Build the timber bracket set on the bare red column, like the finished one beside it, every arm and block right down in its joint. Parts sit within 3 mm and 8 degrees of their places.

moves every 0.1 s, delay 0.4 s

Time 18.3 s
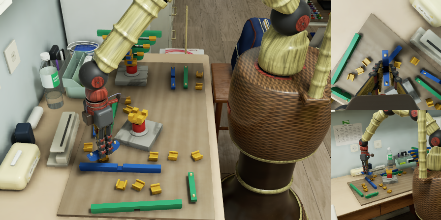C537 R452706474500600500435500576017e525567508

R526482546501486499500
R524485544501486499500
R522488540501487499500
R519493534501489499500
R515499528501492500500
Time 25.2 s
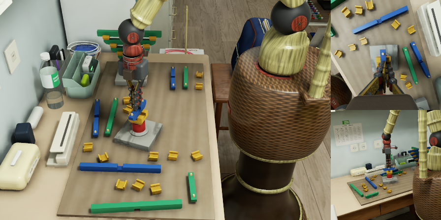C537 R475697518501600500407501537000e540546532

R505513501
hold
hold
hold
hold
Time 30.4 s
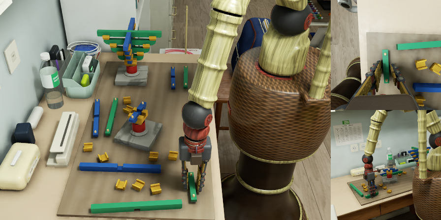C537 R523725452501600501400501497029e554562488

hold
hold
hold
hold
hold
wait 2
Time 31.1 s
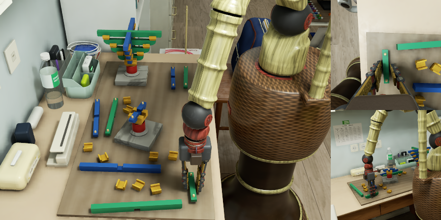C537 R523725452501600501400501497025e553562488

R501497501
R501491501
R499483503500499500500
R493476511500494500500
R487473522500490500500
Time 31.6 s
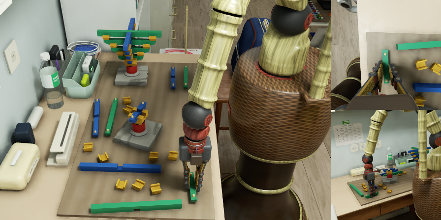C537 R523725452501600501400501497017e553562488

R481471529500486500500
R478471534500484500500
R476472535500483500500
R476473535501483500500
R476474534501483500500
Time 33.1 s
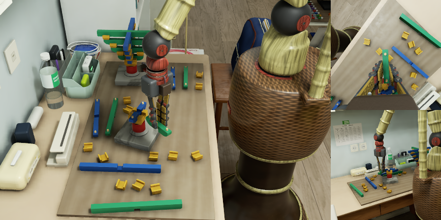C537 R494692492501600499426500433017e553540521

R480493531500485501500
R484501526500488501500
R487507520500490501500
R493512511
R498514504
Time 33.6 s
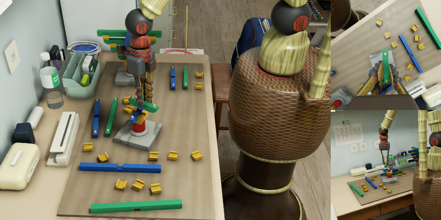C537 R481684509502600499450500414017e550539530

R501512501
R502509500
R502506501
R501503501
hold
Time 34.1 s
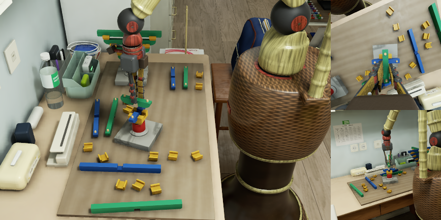C537 R475689518502600499463500407017e544542533

hold
R501498501
hold
R501499501
R502501501500499500500
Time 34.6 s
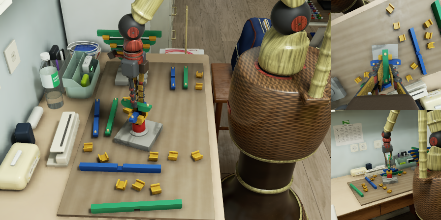C537 R475692518501600499462500407017e543544533

R504503501
R504502501
R502500501
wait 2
R501499501
R501500501501500501500
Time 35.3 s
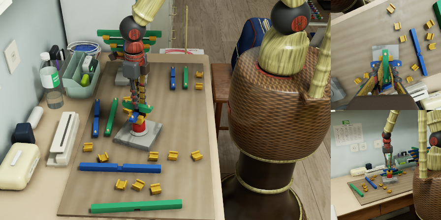C537 R476694518501600499463500407017e542544533

R501503501
R502505501
R502507501
R502509502
R502510502
hold
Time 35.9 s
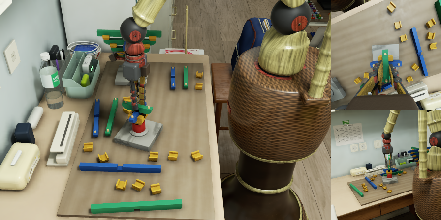C537 R476695518501600500463501407017e542545532

hold
R503505501500500500500
hold
hold
R503507502
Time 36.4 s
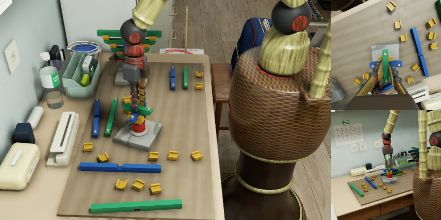C537 R476696517501600500463500407017e541546532

R504509502
R504511502
R504510502
R503505501
R502501501
R502500501
hold
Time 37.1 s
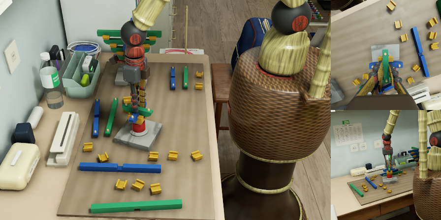C537 R476698518500600500463500407017e540547532

hold
R502500501500500500510
hold
hold
hold
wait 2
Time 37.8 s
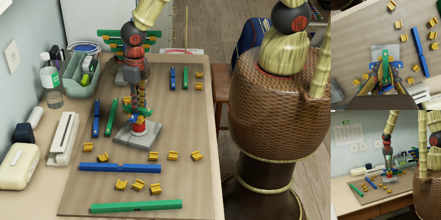C537 R476698518501600500463500407017e540546532

R501495501
R500489501
R500487501
R501490501500500499500
R502495500
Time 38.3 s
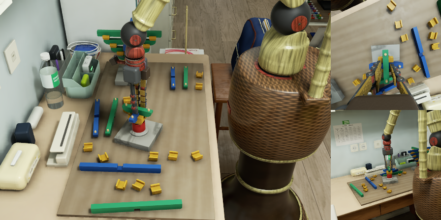C537 R476698518501600500463501407027e540547532

R501497500500500500500
hold
hold
hold
R501499501500500500473
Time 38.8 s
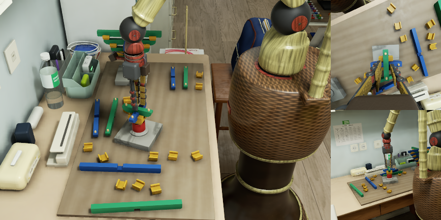C537 R476694518502600500463501407027e542545532

hold
hold
hold
hold
hold
hold
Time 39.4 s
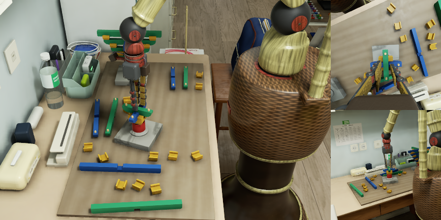C537 R476694517501600501463501407027e542545532

hold
hold
hold
R501500501
R501503502
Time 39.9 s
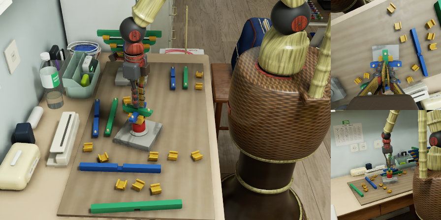C537 R476694517501600501463501407002e542545532

R501506502
R501507501
R501506501
R502508501
R502511501
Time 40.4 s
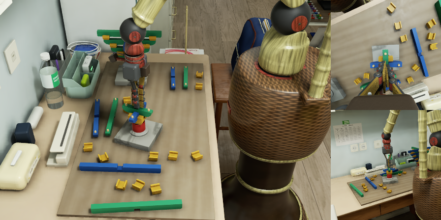C537 R476696518501600501463501407000e542545532

R502514501
R502516501
R503519501500501501500
R503520502
R503511502
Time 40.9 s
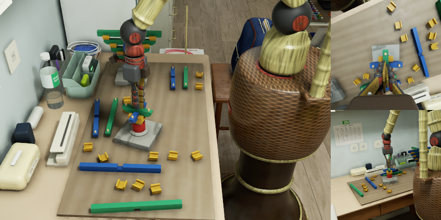C537 R476696518501600500463501407000e540546532

hold
hold
R502506501
R501502501
R501495501
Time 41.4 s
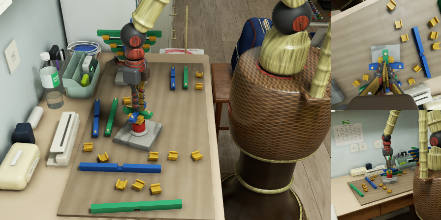C537 R476699518501600500463501407000e539548532

R501489501
R502486501
R502489501
hold
R501498501
hold
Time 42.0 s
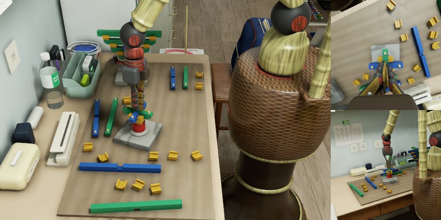C537 R476698518501600501462501407000e540547532

hold
R496490495500504500540
R489482488500509500540
R482481479500514500540
R479487475499517500540
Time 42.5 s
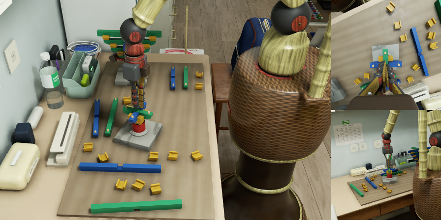C537 R476695518501600501462501407000e542545532

R476493473499519500539
R475496473499519500500
R476501473500519500500
R477505473500519500500
R477513473499519500500
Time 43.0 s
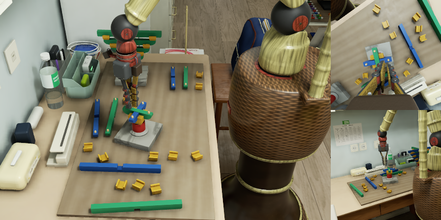C537 R469689510501600501446501416010e540545529

R476521474499518501500
R479533477499516501500
R483541480499514501500
R489542487499510501500
R495536493500505501500
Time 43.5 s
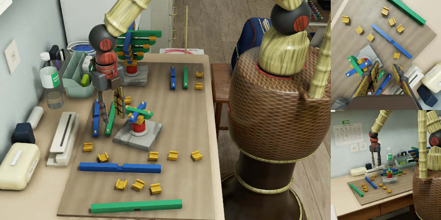C537 R457691496502600501422502437042e531554521

R499527499
R501518501
R500510501499500502500
R501505501
hold
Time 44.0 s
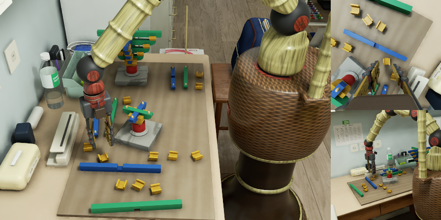C537 R447712485502600500409502458042e520572513

R501499501
hold
hold
R500505501
R500513502
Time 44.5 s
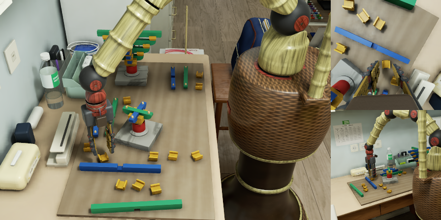C537 R447718485501600500409500459042e518575513

R500519502500500499500
R501518501
R501512501
R501505501
R501500501
hold
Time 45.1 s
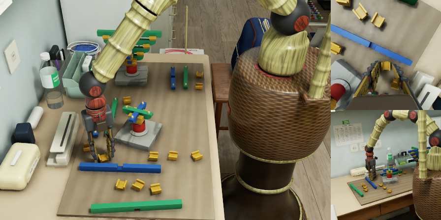C537 R447725485502600500409502459042e516579512

hold
hold
R501498501500500500460
R501498501500500500460
R501498501500500501460
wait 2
R501498501500500500465
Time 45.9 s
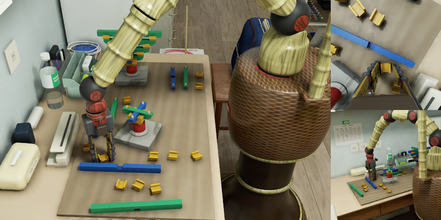C537 R447727485502600500409501459042e515582512

hold
hold
R501494501
R501487501
R501476501
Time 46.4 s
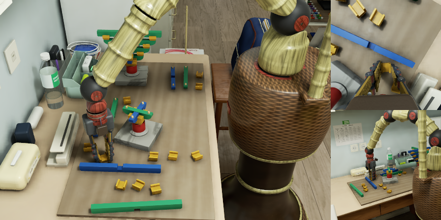C537 R447727485501600500409501458029e515582512

R502466502
R504458504500502499500
R508454509500505499500
R511454514500508499500
R516457520500510499500
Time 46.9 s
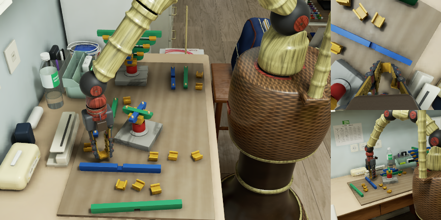C537 R447721485500600500409500458029e517578512

R519462524500512500500
R522467528500514500500
R524472530500516499500
R524477530500516499500
R524482530500516499500
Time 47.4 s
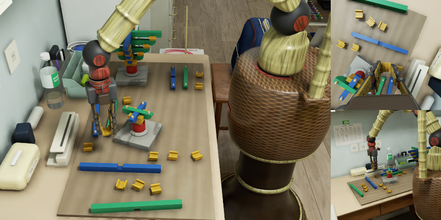C537 R452699492501600500404501470029e526561518

R524486530500516499500
R524489531501516499500
R524491531501516500500
R524494530500516500500
R524497529500516500500
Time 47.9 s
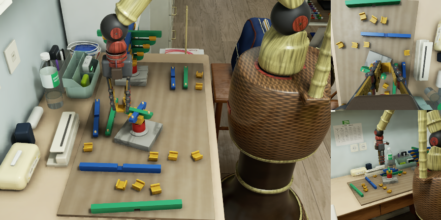C537 R463687505500600499400500496029e538547527

R521501527500514499500
R517506523501512499500
R512511516501508499500
R506514507500504500500
R502514502
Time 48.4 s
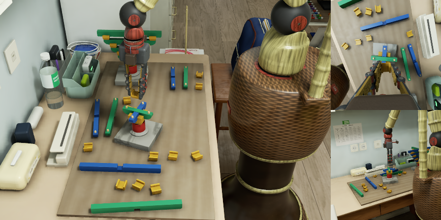C537 R477684522500600499404500528029e548539535

R501511501
R502507501
R501504501
R501501501
hold
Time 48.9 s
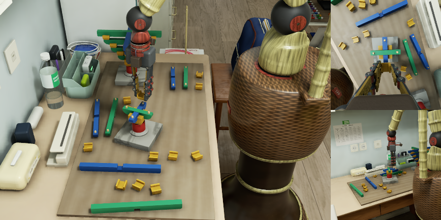C537 R480691527501600499407501537029e547541538

hold
R501501501
R501504501
R500505501
R500503501
R501501501
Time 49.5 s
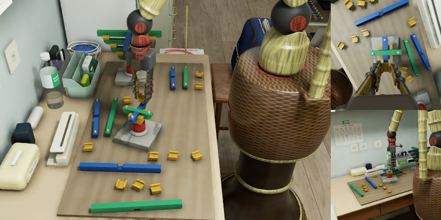C537 R481693527501600499407501537029e546542538

R501500501
R501500501
hold
hold
R501500501500500500512
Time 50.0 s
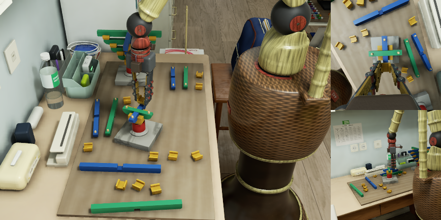C537 R480695527501600499407501537029e544543537

hold
hold
hold
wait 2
R501493501
R501485501
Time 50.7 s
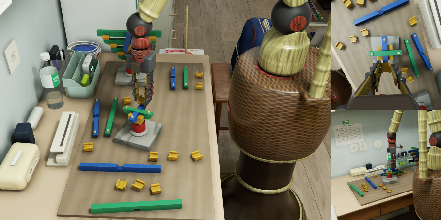C537 R480696527501600499407501537033e544543537

R503477498
R507471492500499500500
R514474483500497500500
R521485472500495500500
R526498464500495500500
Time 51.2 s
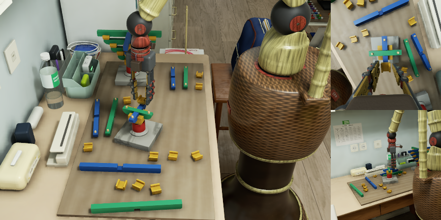C537 R480693527500600499407501537041e546542538

R527507462500495500500
R526514464500495499500
R525518466500495499500
R524522468499495500500
R524525469499495500500
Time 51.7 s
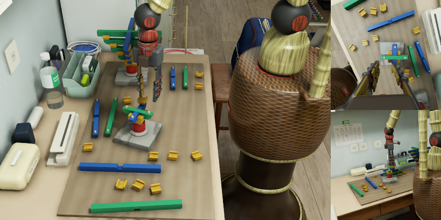C537 R488684516500600500405500532041e555536533

R522529472499496499500
R519533475499496500500
R515536480499497500500
R511536486499498500500
R507530492499499500500
